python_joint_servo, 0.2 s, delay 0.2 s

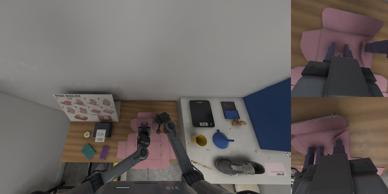R joints -10 -2 -14 86 -14 -74 27, 341 -88 827, 0 15 -99, -1 -99 -15, 0. L joints -9 4 -58 76 46 -34 19, 325 8 821, 62 -1 -79, -1 -100 0, 30. Torso joints 640. Base. Head 0 69. Camera 216 0 1747, 36 0 -93, 0 -100 0
right.servo_j([-0.166, -0.042, -0.242, 1.493, -0.241, -1.299, 0.471])
right.gripper.move(0.000)
left.servo_j([-0.160, 0.071, -1.015, 1.334, 0.800, -0.587, 0.326])
left.gripper.move(0.030)
torso.move(0.640)
base.move(0.000, 0.000, 0.000)
head.move(-0.001, 1.200)

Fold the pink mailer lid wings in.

right.servo_j([-0.152, -0.042, -0.242, 1.444, -0.254, -1.260, 0.482])
left.servo_j([-0.168, 0.097, -0.984, 1.404, 0.767, -0.679, 0.303])
left.gripper.move(0.000)
head.move(0.000, 1.200)
